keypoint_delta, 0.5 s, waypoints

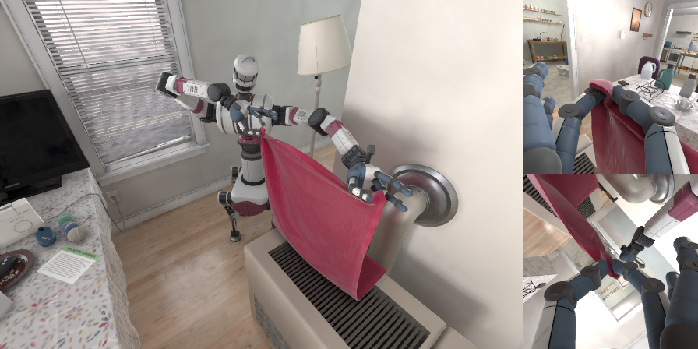R -16 397 873, 71 49 -50, 70 -58 42, 0, tips 0 -10 143, 23 78 145, 0 5 147, -23 78 145. L 271 410 470, -15 -10 -98, -99 0 15, 0, tips 0 9 144, 23 -77 145, 0 -4 148, -23 -78 145. Camera 1615, -2 57 82, 100 3 0

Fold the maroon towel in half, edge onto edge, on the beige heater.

R501496502499501500499502500t500527484i500500500m500456464r500500500 L501497500500500501500500501t500471482i500500500m500544464r500500500
